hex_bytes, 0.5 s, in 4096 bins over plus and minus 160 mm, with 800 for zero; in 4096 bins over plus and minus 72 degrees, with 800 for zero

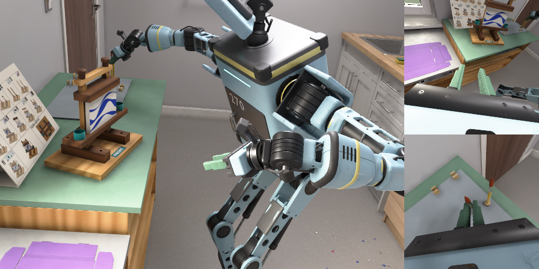R -410 640 2016, -62 71 34, 49 1 87, 7. L 72 517 871, -72 49 49, 57 0 82, 32. Base. Camera 765, 4 45 89, 100 -8 0

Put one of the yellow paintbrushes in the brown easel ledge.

ABB7C5525800800800F56800800800800800800B5E800800800
